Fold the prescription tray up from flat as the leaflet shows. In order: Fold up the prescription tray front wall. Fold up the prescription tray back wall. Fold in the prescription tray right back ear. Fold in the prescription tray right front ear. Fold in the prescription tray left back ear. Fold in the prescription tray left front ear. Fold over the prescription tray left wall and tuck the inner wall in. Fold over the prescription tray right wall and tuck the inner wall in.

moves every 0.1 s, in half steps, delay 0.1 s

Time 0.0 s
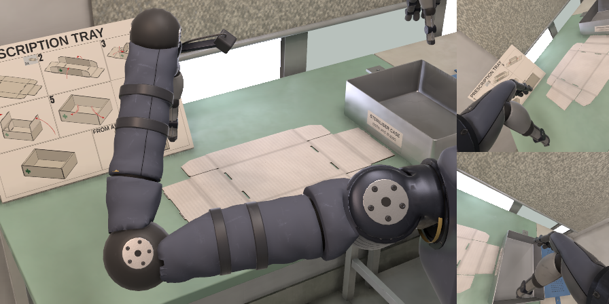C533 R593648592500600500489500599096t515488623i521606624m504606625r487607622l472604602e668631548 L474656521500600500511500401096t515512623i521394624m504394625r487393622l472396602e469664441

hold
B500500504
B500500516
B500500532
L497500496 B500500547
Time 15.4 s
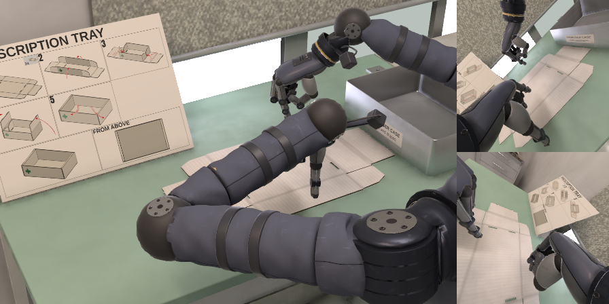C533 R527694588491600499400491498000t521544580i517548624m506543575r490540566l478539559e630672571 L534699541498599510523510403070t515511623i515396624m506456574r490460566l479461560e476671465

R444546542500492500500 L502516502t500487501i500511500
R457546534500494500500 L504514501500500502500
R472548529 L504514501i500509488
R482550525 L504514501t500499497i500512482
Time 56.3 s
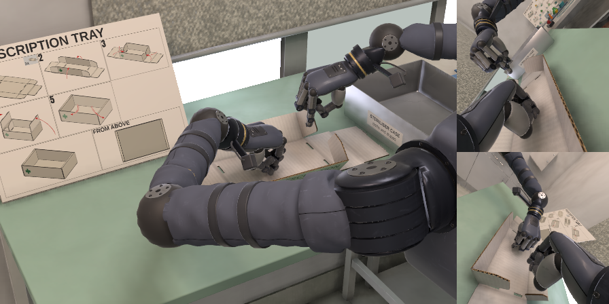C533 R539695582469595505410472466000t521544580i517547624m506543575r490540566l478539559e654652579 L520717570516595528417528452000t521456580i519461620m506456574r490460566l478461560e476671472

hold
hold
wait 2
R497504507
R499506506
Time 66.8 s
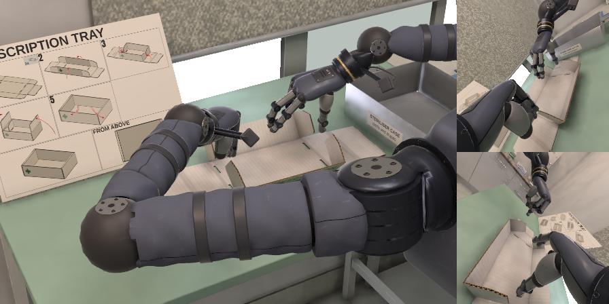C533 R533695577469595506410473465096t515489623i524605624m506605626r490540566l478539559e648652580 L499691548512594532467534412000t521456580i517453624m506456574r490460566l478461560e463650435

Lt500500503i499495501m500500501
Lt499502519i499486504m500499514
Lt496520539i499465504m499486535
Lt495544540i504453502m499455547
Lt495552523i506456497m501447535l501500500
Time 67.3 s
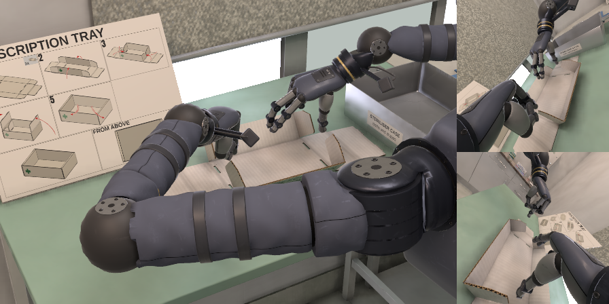C533 R533695577469595506410473465096t515488623i524606624m506606626r490540566l478539559e648652580 L499691548512594532467534412000t520459601i516440628m506455591r490460566l478461560e463650435

Li506472496m501458515
Li504485496m501479501
Lt500506498m500488499
hold
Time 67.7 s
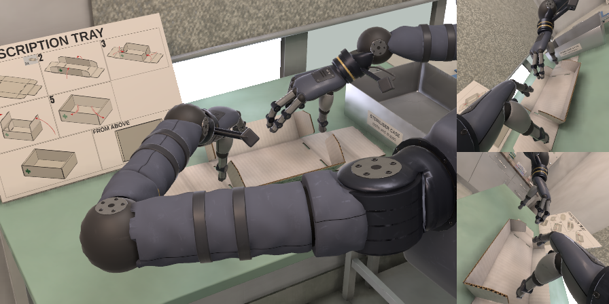C533 R533695577469595506410473465096t515488623i524606624m506606626r490540566l478539559e648652580 L499691548512594532467534412095t515509624i523397625m506401626r490460566l479461560e463650435

Lm500496500
hold
hold
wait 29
R503498493497514496500t500502501i500498501m500498500 L493506497504492501500t500498501i500503501m500502500
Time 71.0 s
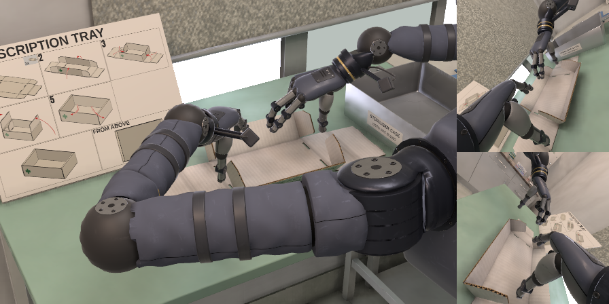C533 R533695577469595506410473465096t515488623i524606624m506606626r490540566l478539559e648652580 L499692548512594532467534412096t515512623i524394624m506394625r490460566l479461560e463650435

R508498487495530495500t500504501i500496501m500496499 L485510492508484501500t500495501i500505501m500505500
R509496480493536495500t500506502i500495502m500499500 L482512489510480498500t500496501
R509496480493536495500t500511503i499493502m500497501r500501498l501500498 L482512489510480500500t500495501i500505501m500504501
R507498483493536495500t500503500i500499500m500498500r500501500l501500500 L482512491510482500500t500495501
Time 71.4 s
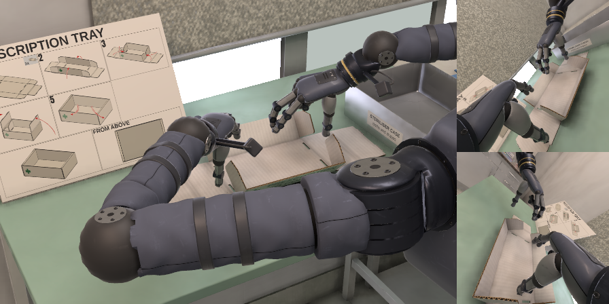C533 R535695574474596508404475486095t515493624i524602626m506604625r490540566l478539559e649647581 L496694546508592539477539411094t515508624i524399625m506398625r490460566l479461560e464651431

R508500485493536495500t500507501i500497500m500494500r500500499l500500499 L483514493510482500500t500490502i500505501m500504500r500500498l500499498
R508498485493536495500t500497499i500501499m500499500r500500501l500500501 L485514492512482500500t500496500i500503500m500504500r500499500l500499500
R507496483493536495500t500499500m500499500 L484512490512480500500t500497500i500503500m500504500r500500501
R507496483493536495500t500506501i500497501m500496500r500500499l500500499 L482512489510480500500t500500499i500502499m500504500r500500501
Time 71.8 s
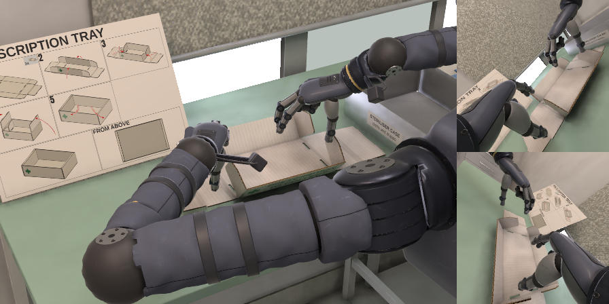C533 R537694571480597509403478513086t515498625i524599626m506600626r490540565l479539559e649648581 L492696545502588547489547412082t515500625i523404626m506403625r490459565l478461559e465655426

R505498483493536495500t500502499i500496500r500500501l500500501 L482514491510482500500i500499500m500501500
R508498485493536495500m500495500 L483514493510482500500t500492501i500503501m500504500r500500498l501500499
R508498485493534495500t500498499m500495500r500500501e476496502 L483512493510480500500t500496500i500504500m500505500r500501500l500501500
R508498485493534495500t500502500i500497500m500495500 L483512493510480500500t500497500i500503500r500500501
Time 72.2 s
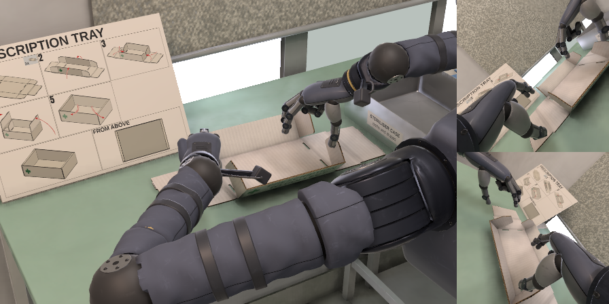C533 R539694567485599509410483539080t515500625i523595626m506595626r490540566l478539560e645650581 L488699543495585553502553415075t515497625i523406626m506407626r490460565l479460559e467662421

R508496485495536495500t500504500i500496500m500495500 L482514491510482500500t500500499i500504499m500505500r500500501
R507498483495536495500 L484514490512482500500t500498500m500505500
R508498485493534493500t500503500i500497500m500496500 L483512493512480500500t500497500i500506500m501505500
R508498485493534493500t500504500i500496500 L483512493510480500500t500496500m501505500
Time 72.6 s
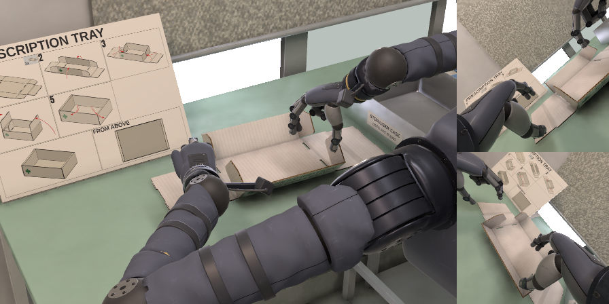C533 R541694564491599507423488562072t515503625i523591626m506589626r490540566l478539560e639649581 L484702541488580559513560421067t515495625i523411625m506413626r490460566l478461560e470668417

R508498485493536495500m501495500 L485514492510482500500i500505500m500505500
R507498483493536495500t500503500i500497500 L485514492511482502500t500497500i500504500m500504500
R508498485493534493500t500503500i500496500m500496500e461494496 L485512492508482501500t500496500i500504500
R508500485495532493500t500503500m500497500e463494496 L491508495506488501500i500503500
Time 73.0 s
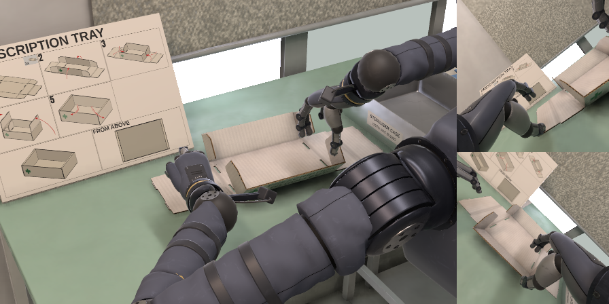C533 R542693560496600503442495581063t515507625i523587626m507584626r490540566l478539560e630650580 L480704540479575562524566429058t515491625i523417626m506419626r490460566l478461560e474675415

R506504487495530495500t500504500i500496500m500495500e464500494 Lt500499500i500501500m500502500
R505514491495520497500i500496500 Lt500492499i500504499m500505499r500500498l501499499
R503522495498510498500t500504500i500496500m500495500 Lt500498500i500501500m500502500r500500499l501500500
R502526500500504498500t500504500i500496500 Lm500499500r500500501
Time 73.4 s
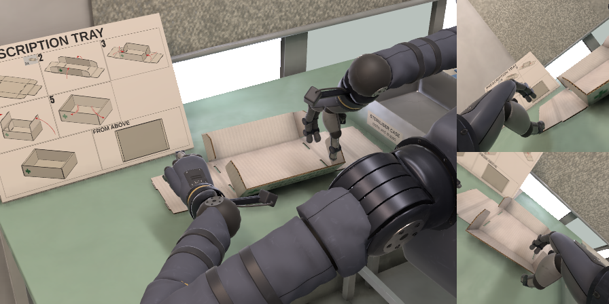C533 R544695558499600500457500590054t515511625i523582626m507579626r490540566l478539560e623650579 L479705539476574563526567431049t516485624i523421625m506422625r490460565l479461559e475678415

R500530500t500504500i500495500m500495500 Lr500500501
R500532500t500504500i500495500 Lm500498500
R500532500t500504500i500494500m500495500
R499532504t500504500i500494500
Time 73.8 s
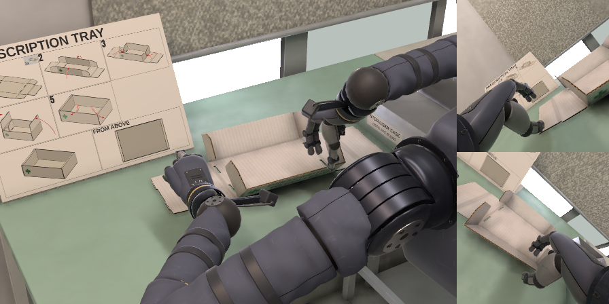C533 R544702558500600500458500591044t515516625i523576626m506574626r490540566l478539560e623654578 L479705539476574563526567431051t515486625i523420626m507420625r490460566l479461560e475678415

R497532509t500505500i500494500m500495500
R496534511t500505500m500497500
R494532513t500505500i500497500
R495520509t500502499m500499499
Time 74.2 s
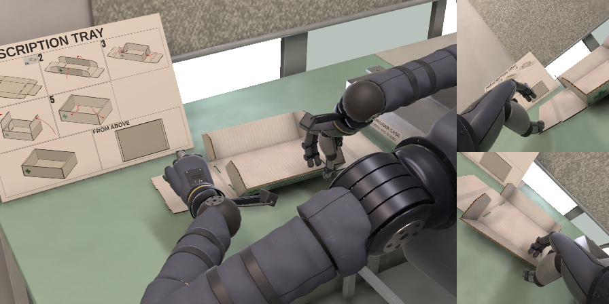C533 R543709560500600500458500591033t515521625i523570626m506569626r490540566l478539560e624658578 L479705540476574563526567431051t515486625i523420626m507420625r490460566l479461560e475678415

Rt500508499i500496499m500496499r500500498l501500498
Rt500502500i500500499m499500500r500500499l501500500
Rt500502501i500495500m500497501r500500501
Rt500503500m500496500r500500501
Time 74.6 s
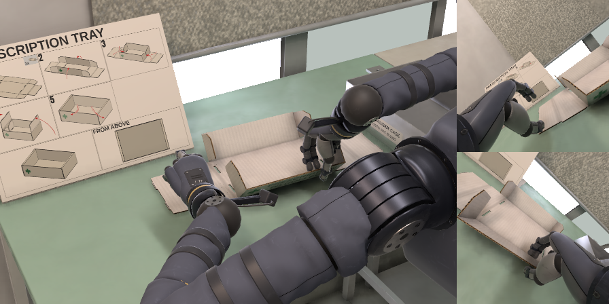C533 R543711560500600500458500591026t515526624i523567625m506567625r490540565l479539559e624659577 L479705540476574563526567431051t515486625i523420626m507420625r490460566l479461560e475678415

Rt500505500
Rt500506500i500495500m500495500
Ri500495500m500495500
Rt500505500i500494500m500495500
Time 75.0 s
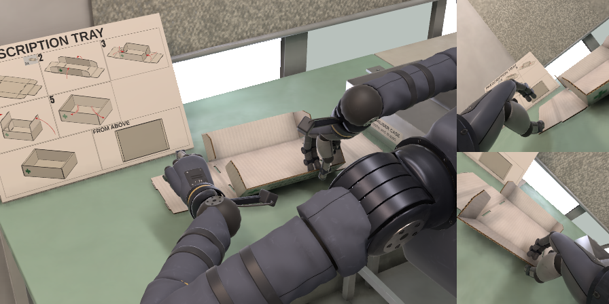C533 R543710560500600500458500591015t515531625i523561626m506562625r490540566l479539560e624659578 L479705540476574563526567431051t515486625i523420626m507420625r490460566l479461560e475678415

Rt500505500i500494500m500495500
Rt500501500i500497500m500499500
Rt501509497i499496498m500496498r500500499l500500499
Rt501517494i498493497m499493496r500500497l500500497
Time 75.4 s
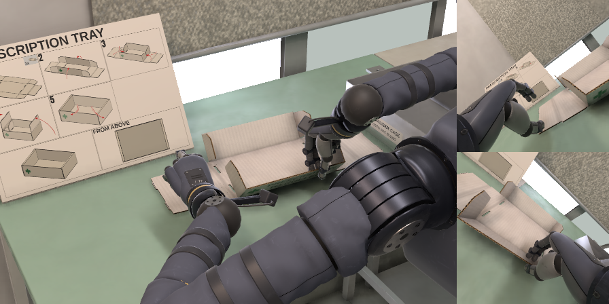C533 R543710561500600500458500591010t515532625i524557626m506558626r490540566l479539560e624659578 L479705540476574563526567431051t515486625i523420626m507420625r490460566l479461560e475678415

R500502500t502522491i498490495m499490495
R497506509t502518493r500500497l501500497e500492502
R493510519t502514495i498490496m500490496r500500497l501501497
R490514526r500500497
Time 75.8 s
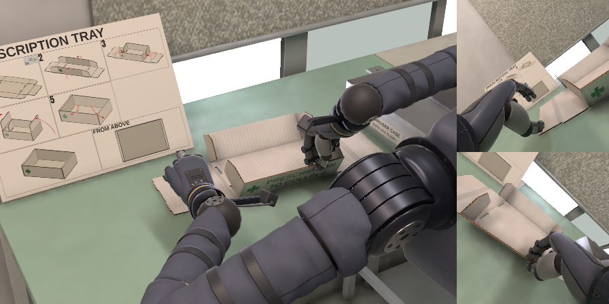C533 R542710562500600501458499591000t515539623i523554624m506555623r490540563l479539556e624658578 L479705539476574563526567431051t515486625i523420626m507420625r490460566l479461560e475678415

R490516526t502515494i499494498m500495498r500500497l500500498
R495516517t502517493m500498499r500500497l500500498
hold
Ri500497499m500499500r500501498l500501498
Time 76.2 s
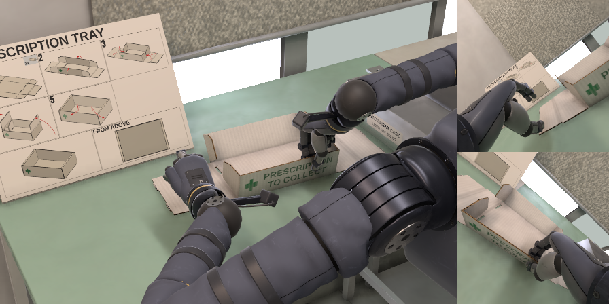C533 R540710565500600500458499591000t515539623i522551623m506552622r490540559l479540553e624657578 L479705539476574563526567431051t515486625i523420626m507420625r490460566l479461560e475678415

hold
hold
Rt501515494i499495498r500501499l500501499
L497502505
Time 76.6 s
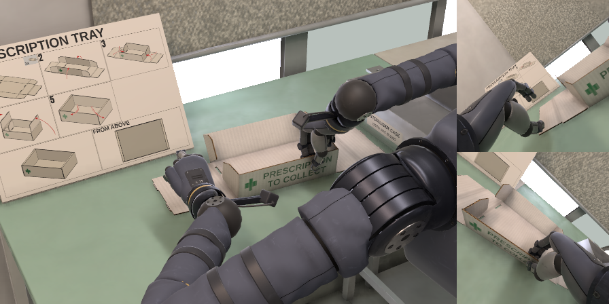C533 R540710565500600500458499591000t515539622i523552624m506553622r490541558l479541552e624657578 L479705539476574563526567431051t515486625i523420626m507420625r490460566l479461560e475678415

hold
Rr499501499
R501514504
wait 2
R501506504498500498500
R499496504493500497500
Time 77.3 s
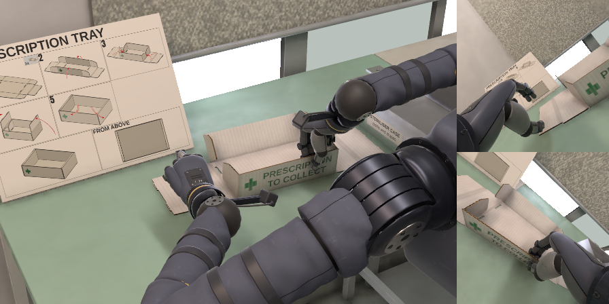C533 R540710565500600500458499591000t515539622i523552623m506553622r490542556l478542551e624657578 L479705539476574563526567431051t515486625i523420626m507420625r490460566l479461560e475678415

R497488509489500496500
R496480511487500494500 L500502502
R495476509485500492500i499493498m500496499r500501499 L500510500500502500500
R495476509483500493500 L500522500
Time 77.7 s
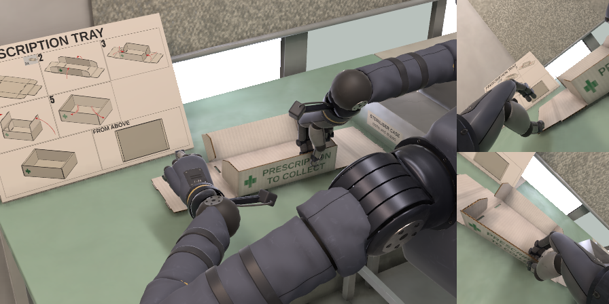C533 R540708566503600493458507591000t515540622i523553624m506553623r490542556l478542551e624656578 L479705540476574563526567431051t515486625i523420626m507420625r490460566l479461560e475678415

R496476511483500493500 L496532503
R496478511485500492500t500516494i498492497m499495498 L495532509
R497486507489500496500 L493518519
L488506528e496506525
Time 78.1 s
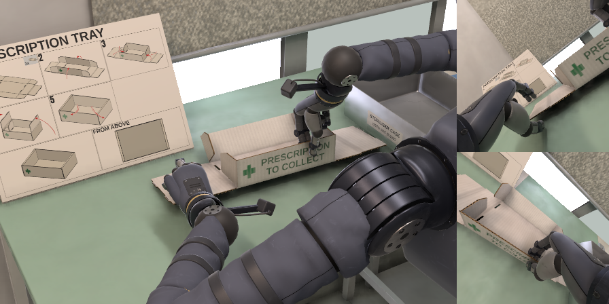C533 R539703568508598481459521589000t515539623i523553624m506553623r490543556l478542551e623653578 L478711541477574563525567430051t515486625i523420626m507420625r490460566l479461560e477682415

L485500531
R500504500502500500500 L487500531
R501512496509500503500 L493500519
R504518489515500506500t501517493
